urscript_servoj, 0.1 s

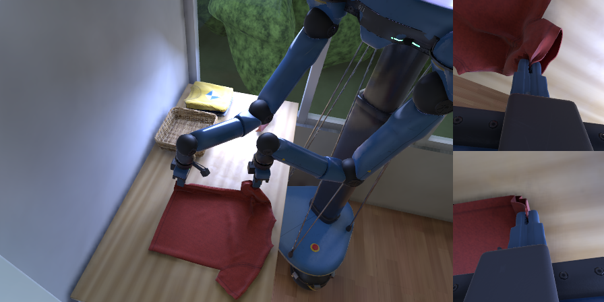R joints -2 30 67 -6 -89 48, 644 -217 50, 14 -9 -99, -72 -69 -4, 3. L joints -37 11 105 1 -112 9, 413 -38 98, 4 -5 -100, -48 -88 2, 3. Torso joints 681. Base. Camera 883 456 1036, -37 -55 -75, -85 52 3
servoj([-0.0356, 0.5220, 1.1684, -0.0975, -1.5507, 0.8382]) # right
rq_move(248) # right
servoj([-0.6435, 0.1850, 1.8373, 0.0119, -1.9613, 0.1510]) # left
rq_move(248) # left
set_torso([0.681])
set_base([0.000, 0.000, 0.0000])

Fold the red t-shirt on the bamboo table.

servoj([-0.0605, 0.5496, 1.1364, -0.1351, -1.5508, 0.8591]) # right
rq_move(255) # right
servoj([-0.5686, 0.1930, 1.8565, 0.0523, -1.9669, -0.0195]) # left
rq_move(255) # left
set_base([0.000, 0.000, -0.0003])
